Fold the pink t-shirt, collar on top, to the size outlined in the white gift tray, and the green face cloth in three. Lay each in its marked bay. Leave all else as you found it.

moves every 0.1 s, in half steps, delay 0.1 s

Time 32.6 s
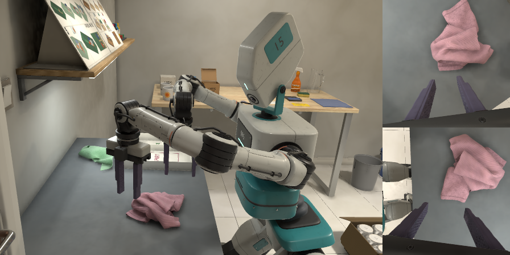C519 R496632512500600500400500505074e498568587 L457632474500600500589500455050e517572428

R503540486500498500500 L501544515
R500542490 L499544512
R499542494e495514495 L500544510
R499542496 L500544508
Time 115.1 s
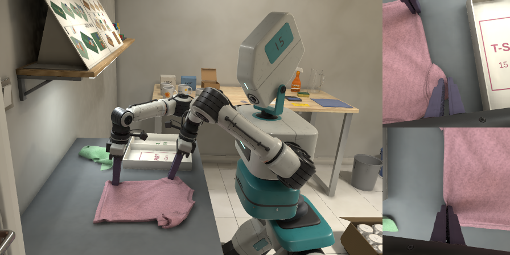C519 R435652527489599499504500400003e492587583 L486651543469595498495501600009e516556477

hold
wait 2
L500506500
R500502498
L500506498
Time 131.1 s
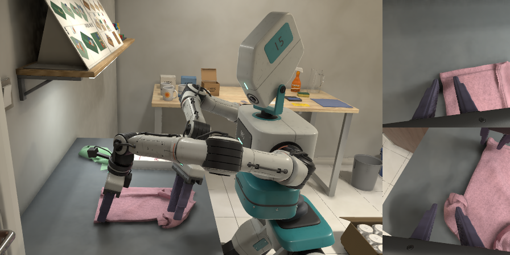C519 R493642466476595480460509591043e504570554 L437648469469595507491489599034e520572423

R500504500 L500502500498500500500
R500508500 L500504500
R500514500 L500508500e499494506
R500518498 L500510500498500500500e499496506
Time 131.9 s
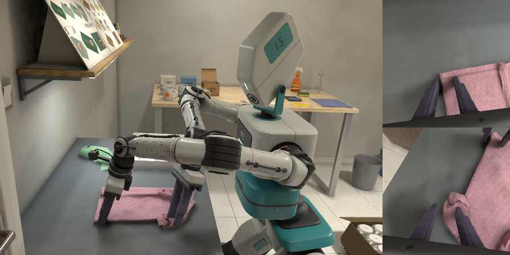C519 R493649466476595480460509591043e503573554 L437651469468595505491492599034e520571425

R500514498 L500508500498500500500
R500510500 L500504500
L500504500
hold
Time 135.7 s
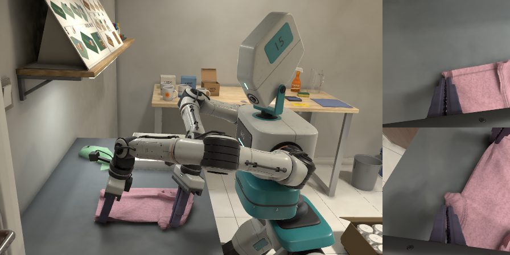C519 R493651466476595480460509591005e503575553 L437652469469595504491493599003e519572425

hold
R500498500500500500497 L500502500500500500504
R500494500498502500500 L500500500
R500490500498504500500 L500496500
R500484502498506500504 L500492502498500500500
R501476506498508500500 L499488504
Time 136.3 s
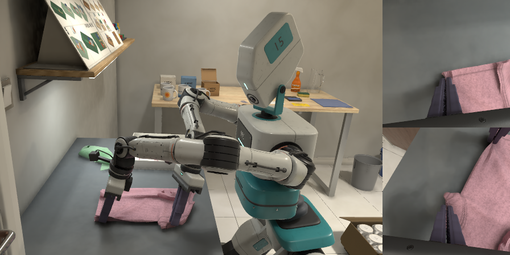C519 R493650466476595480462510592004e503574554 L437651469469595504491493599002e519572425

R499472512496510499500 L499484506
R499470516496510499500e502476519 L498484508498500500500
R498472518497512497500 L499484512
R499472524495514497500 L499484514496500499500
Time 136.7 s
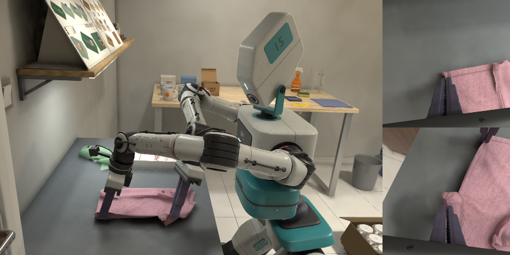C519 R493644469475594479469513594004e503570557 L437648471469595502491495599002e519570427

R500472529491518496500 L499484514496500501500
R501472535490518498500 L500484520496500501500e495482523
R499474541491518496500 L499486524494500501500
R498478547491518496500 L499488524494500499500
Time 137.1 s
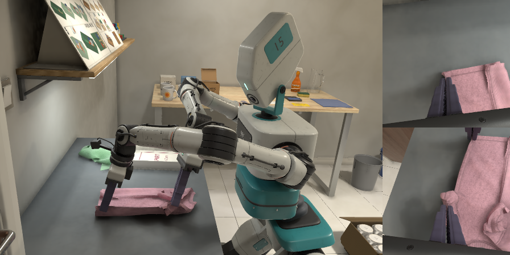C519 R493638475474594476482520596004e502566565 L437645475469595499491498600002e518568431

R500482547491518496500 L498490526494500499500
R501488543491518496500 L498494526496500501500
R499496543491516496500e498492555 L499498524496500501500
R499504543489516494500e498496555 L497502522494500501500
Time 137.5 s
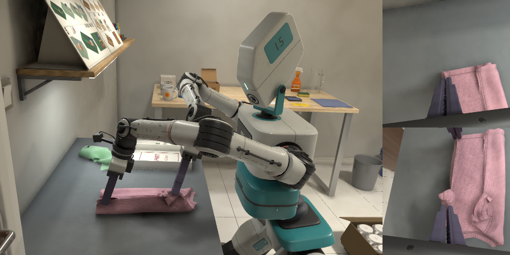C519 R492634485473592472496528596004e501564577 L436643480469595495491502600002e516566437

R499506543489514494500 L497504524
R499508541491514494500 L499506522494500499500
R500510539491514494500 L500506520494500499500
R498512536491514496500 L500506520496500501500
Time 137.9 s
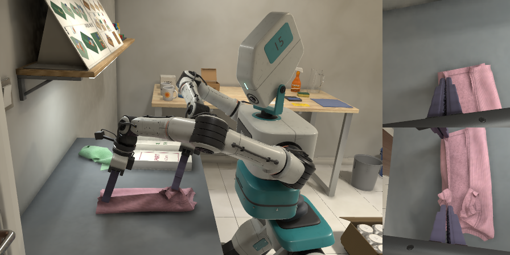C519 R492635494474591468507535593004e500564589 L436644485470595491491506599002e513566442

R497514534491514496500 L498508518496500501500
R500516529491512494500 L499510516494500499500
R498520526489512494500 L499510512494500499500
R499522522489510495500 L500510510494500501500
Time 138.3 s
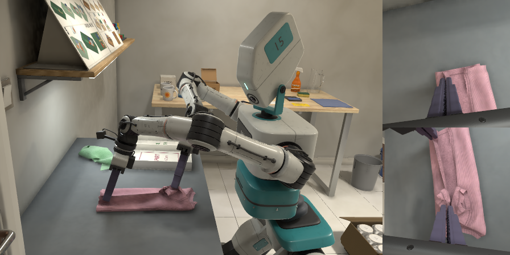C519 R492639501474589463518542589004e500567599 L436646489470595488491510599002e511567448

R498524518491508496500 L498510510496500501500
R499522514495508497500 L498508508496500499500
R500518510495506497500 L499508504
R499512506496504499500 L500506502
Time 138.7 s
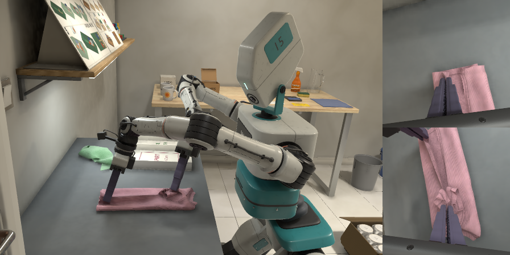C519 R491644505474588459525546585004e500571606 L435648491470594484491513599002e510568451

R500508502498502500500 L500504502498500502500
Re502496500
hold
hold
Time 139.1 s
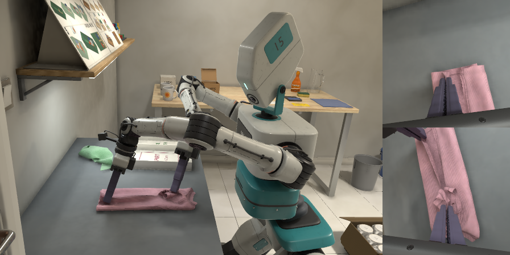C519 R491645506474587458526548584004e500572607 L435648491469594483490514598002e510568452

hold
R500500502500500500526 L500500502500500500523
R499500504
L499500504
R500500502
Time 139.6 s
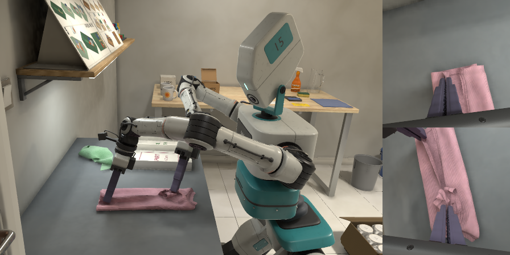C519 R491645506474587458526548584004e500572607 L435648491469594483490514599008e510568453

hold
hold
hold
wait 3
R500498508 L500498508502500498500e501496504
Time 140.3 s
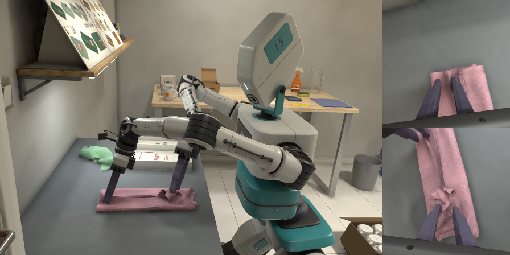C519 R491645506474587458526548584030e500572608 L435648492469594483490514598025e510568453

R500494518502496502500 L500494516504500499500e501494506
R497488532501492504500 L499486524508502502500e502494502
R495482540503488505500 L499482524510506500500
R495478540508480508500 L501478515508516500500
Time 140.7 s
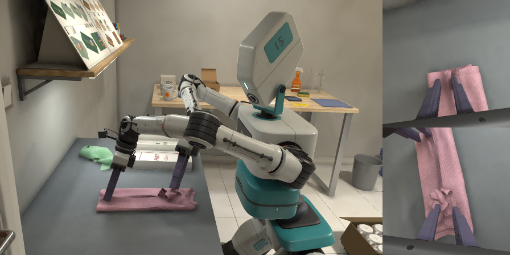C519 R491644510474587458522548585030e501571612 L435647495469594487491511599025e510567454

R492476537514474511500 L500476502506526499500
R489474532516470512500 L501474496506530499500
R485476530516470512500 L501474494506530499500
R484478525514470511500 L500474490506530499500
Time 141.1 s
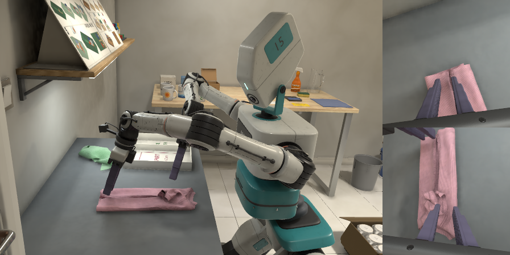C519 R489638518475588461503541591030e505570620 L435642496468595497508506600025e511567448

R484476519514470511500 L501476484506528499500
R483480513514472511500 L502480480504524499500
R482484506512478509500 L502482482504522499500
R487490503507484506500e501490494 L501488486504516501500e509498479
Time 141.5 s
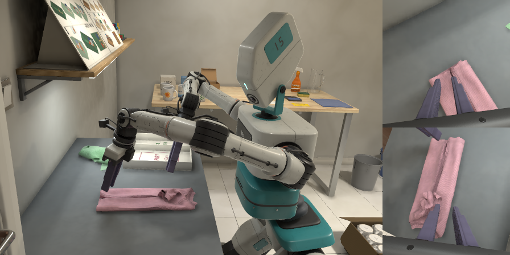C519 R485633523475590464479531593030e507570622 L436636493469595508528501596025e514568439

R492494500503490503500 L501494488502508500500
R498498502502496502500 L501496494500504500500
hold
hold
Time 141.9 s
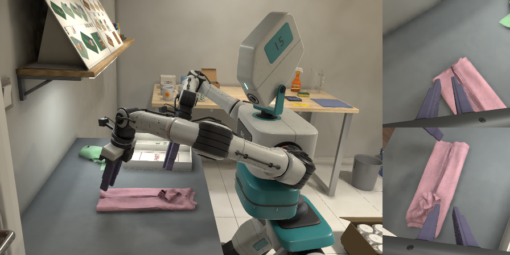C519 R483632523476591465470527592030e507568621 L436634491470595512536500593025e515567436

hold
R500500498502498500504 L500500500500502500514
R501500496502494500500 L498500498500506500500
R501500494504486501500 L497500495498510502500
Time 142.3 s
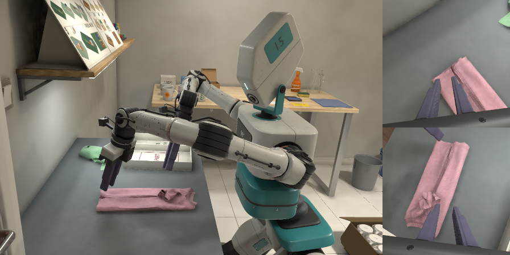C519 R483632523476591466469526592030e507568621 L436634491470595512538500593025e515568436

R499500494507480504500 L497500493497516503500
R502500490509474504500 L498502491497522503500
R503500486511468505500 L498502489497526503500
R503500486511466506500 L498502489495528503500
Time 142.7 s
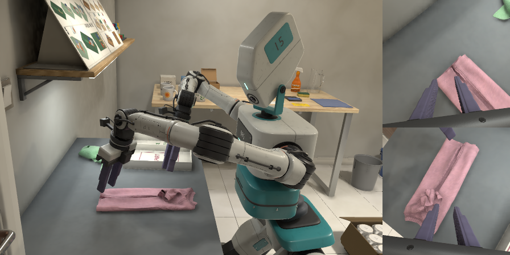C519 R484632521479592467454520586034e506569618 L435635489470594514550503587039e515569434

R503500486511464506500 L496500491495528503500
R503500486511464505500 L496502491497528503500
R501500486511464505500 L496502491497528503500
R501500486511466506500e491496474 L497502493495528505500
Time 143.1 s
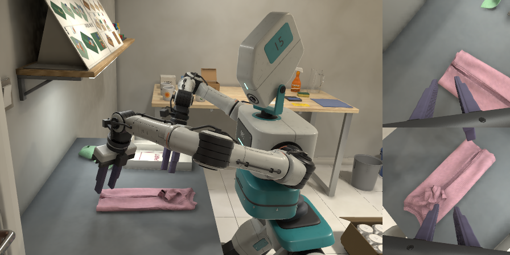C519 R484632518484594470431511572034e503569614 L435635487471594518567506574039e515572431

R503500486511466506500e494492472 L497502495495528505500
R503500486511466506500 L497504495495528503500e500504498
R501502486511464505500 L495504497497528503500
R501504484511464505500 L496504499497528505500
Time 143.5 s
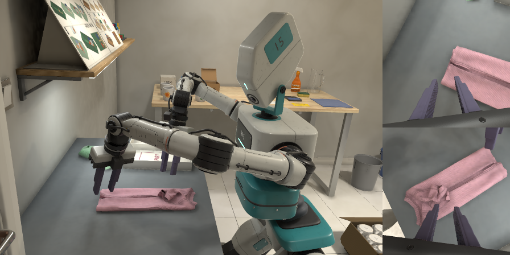C519 R485632515486596474415502552034e501568608 L434635486473594521581511558039e515574430

R501506484511464505500 L496506499495528505500
R501510484512464503500 L496508499495528505500
R501516484510466502500 L496510501496528507500
R501520484510466502500 L494514499496526507500
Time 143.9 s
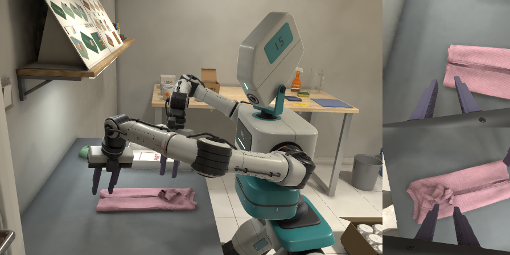C519 R485634511491597480404496527034e499570601 L433637486474594524591516538039e515576430

R501520486510466502500 L494514499497526505500
R501518486508470502500 L496514501497524505500
R501516488507476504500 L498510502499518504500
R502512492505484503500 L498508500499512504500
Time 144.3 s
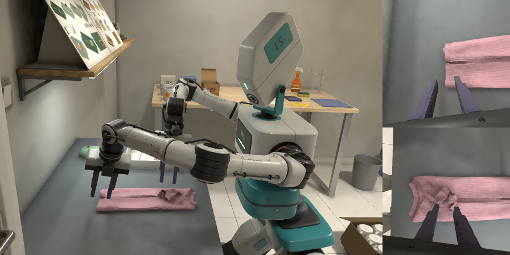C519 R485638508493599484400494503034e497573594 L432640486474593526596521520039e514579429

R501508496502492500500 L498506500500508502500
R500502500500496500500 L500502500
R500500500e502492498
hold
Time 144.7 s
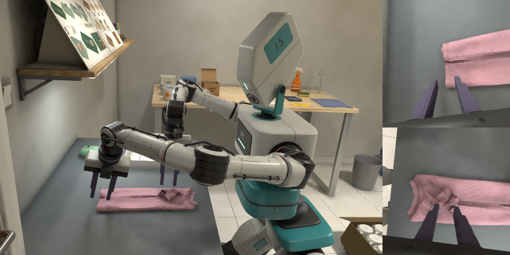C519 R486639508494599486400493496034e496574592 L432641485475593528596522515039e514581429

hold
R500502498
R501504496
R499510494
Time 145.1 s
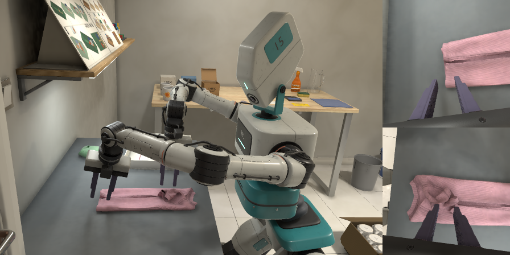C519 R486639507493599486400493496034e496573592 L432641485475593528596522516039e514581429

R500514490
R501516488
R501518486
R500520484
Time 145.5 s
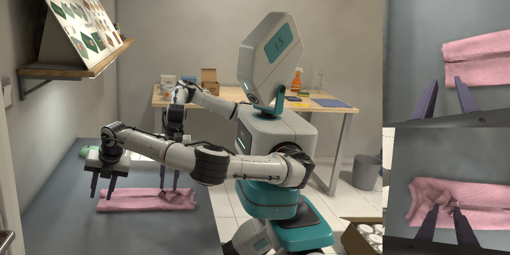C519 R486642505494599486400493496034e496574590 L432641485474593528596522516039e514581429

R500520482
R500518482
R501518484
R501518488
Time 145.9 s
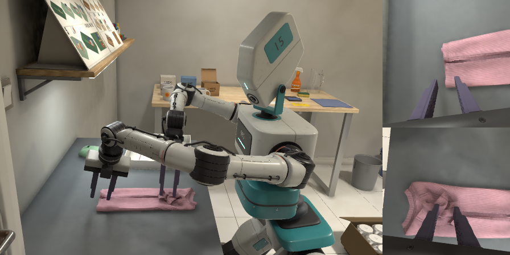C519 R486647501494599486400493496034e495576586 L432641485474593528596522516039e514581429

R499516494
R498512498
R500510498
hold
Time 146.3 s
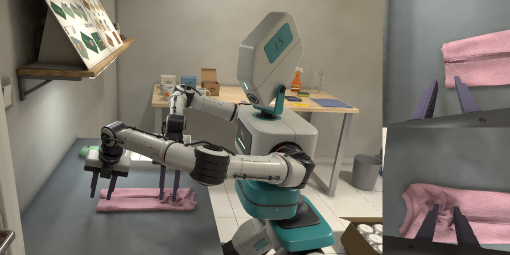C519 R486650500494599486400493496034e494578584 L432641485474593528596522516039e514581429

hold
hold
R500492500
R500480500
R500466502
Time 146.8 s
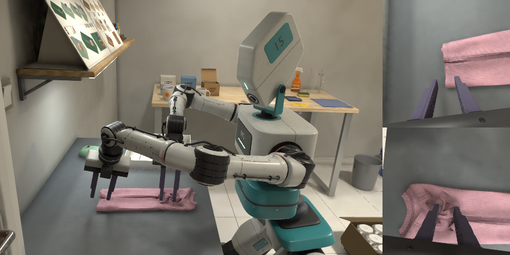C519 R486649500494599486400493496034e494578584 L432641485474593528596522516039e514581429

R497456503
R490454506495500503500e509476516
R481458512490500506500 Le502492502
R471466522488500508500
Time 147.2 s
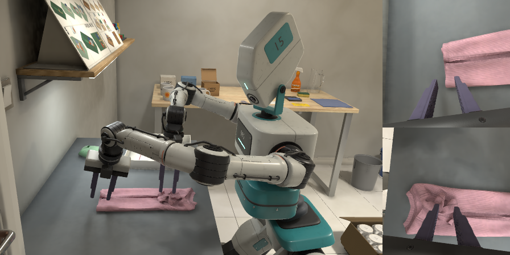C519 R485641500492598484400492496034e496574586 L432641485475593528596522516039e514581429

R461472528488500508500
R466482523493500505500
R476492515495500503500
R488498508
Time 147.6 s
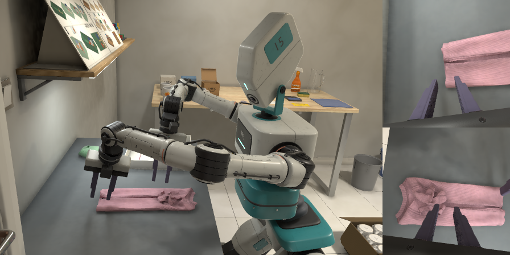C519 R478635505488596477401487497034e497573595 L432641486474593528596522516039e514580429

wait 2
R500500500
hold
R498500502500500500506
R496500501 L500500500500498500500
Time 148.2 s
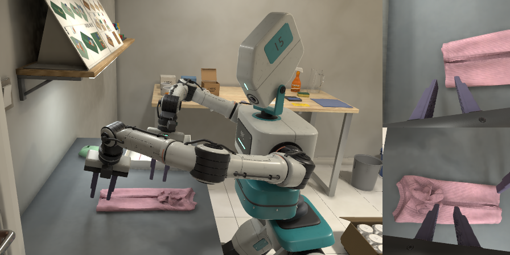C519 R477634506487596475401486497034e497574597 L432641485474593528596522516039e514580429

R493500503498504500500 L500500500500496498500
R489500504498506498500 L498500498500494498500
R484500507498508498500 L498500498503492497500
R479500510497510497500 L498500498503490495500
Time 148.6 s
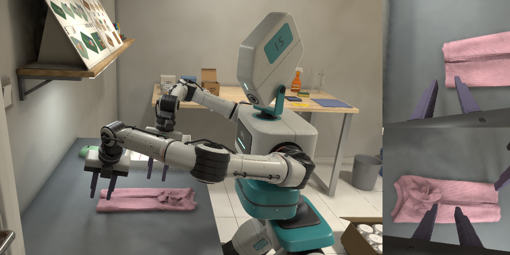C519 R474634507487596475401487500040e497574598 L432641485475593527596521519039e514579429

R473500510497512497500 L498500498505488495500
R467500511495514495500 L498500498505484495500
R463502512495516495500 L499500496506482493500
R458502513495520495500e500504508 L499500496506480491500
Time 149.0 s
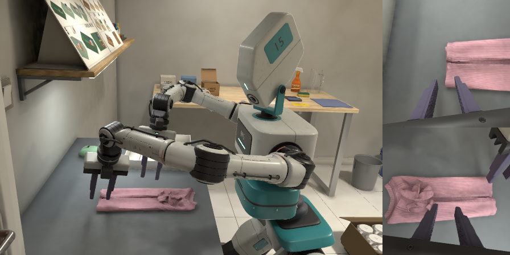C519 R468634509488596473401491510040e496576599 L431641485475593528594516530039e514580429

R454502512495522495500e500502502 L498500498506480491500
R451502510493520494500e498508502 L498500498506478491500
R451504508493520494500e497510497 L497500497508478492500
R451504508493522494500 L497500497508478492500
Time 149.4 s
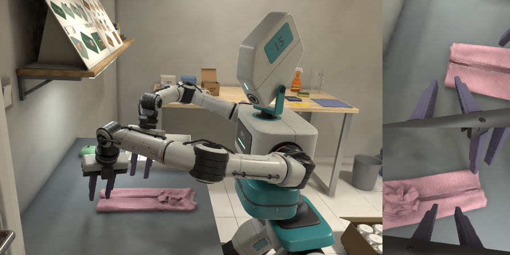C519 R458635512488595471403496526040e496577600 L431641484477593529589508545039e513580430

R452504504495522495500 L498500498508478492500
R450504503495520495500 L498500500506478491500
R447506501493520494500 L498500500506480491500
R443510498493520494500 L498502502506482491500
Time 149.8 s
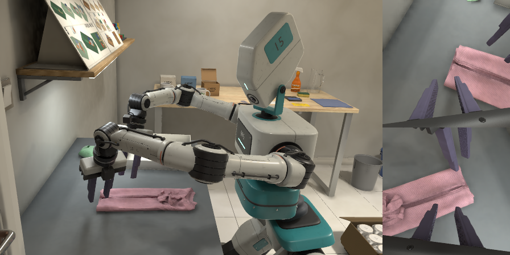C519 R447636512488594469409502541040e495580598 L430641484478593530580499559039e513580430

R437514496495520497500 L497506503506484493500
R436518494495520497500 L497508503504484493500
R442524495495520495500 L497510503504484493500
R451526498495520495500e497512467 L498514502504484493500
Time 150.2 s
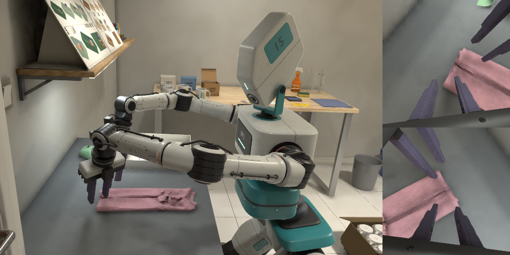C519 R434639511487593466416508554040e493584590 L430642484480593531572492569039e512581432

R466526497495516497500 L498518500503486495500
R480526498496510499500 L498518500503492497500
R490530500 L498522500
R496528501 L498524502500498500500e500504500
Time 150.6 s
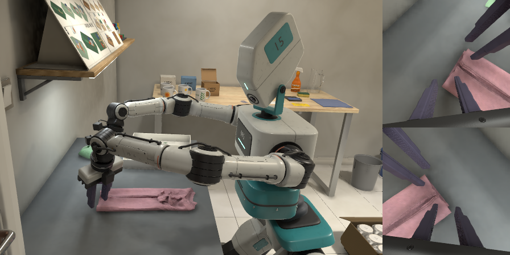C519 R428645511487593465422512561040e492587585 L429646484481593532566488574039e511583432

R498524500 L500524502e500502500
R500522500 L500520500
R500516500 L500518498
R500510500 L500512500
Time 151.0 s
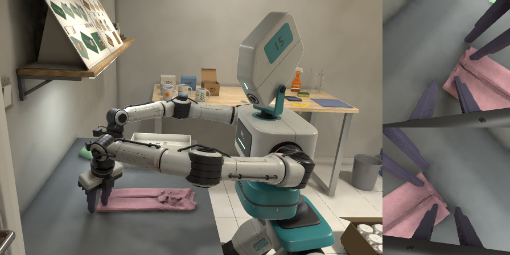C519 R427651511486593465422512561040e492590585 L429651484480593532565488575039e511584432

hold
hold
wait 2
R501504496500502500489 L501504504500500500489
R501504494 L500504508
